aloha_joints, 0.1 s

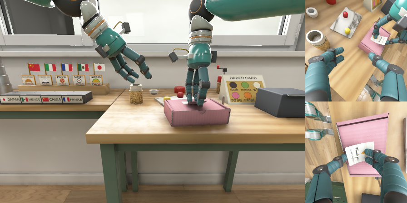R joints 110 35 -68 64 90 -98 43, 590 -59 65, -13 -1 -99, 98 15 -13, 41, tips 0 -29 145, 12 28 147, -12 30 146. L joints 118 75 -92 104 -77 35 -80, 608 111 128, 37 -55 -75, -68 -71 18, 60, tips 0 39 145, 12 -38 147, -12 -38 146. Torso joints 366. Base. Head 8 16. Camera 185 13 174, 95 13 -28, 14 -99 0
[2.059, 1.311, -1.608, 1.813, -1.345, 0.607, -1.390, 0.47, 0.000, 0.039, 0.145, 0.012, -0.038, 0.147, -0.012, -0.038, 0.146, 1.919, 0.618, -1.180, 1.109, 1.569, -1.708, 0.752, 0.33, 0.000, -0.029, 0.145, 0.012, 0.028, 0.147, -0.012, 0.030, 0.146, 0.366, 0.000, 0.000, 0.000, 0.136, 0.288]

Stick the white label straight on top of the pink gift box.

[2.059, 1.311, -1.608, 1.813, -1.345, 0.607, -1.390, 0.47, 0.000, 0.039, 0.145, 0.012, -0.038, 0.147, -0.012, -0.038, 0.146, 1.916, 0.623, -1.178, 1.121, 1.570, -1.709, 0.760, 0.39, 0.000, -0.034, 0.145, 0.012, 0.033, 0.147, -0.012, 0.032, 0.146, 0.366, 0.000, 0.000, 0.000, 0.135, 0.288]
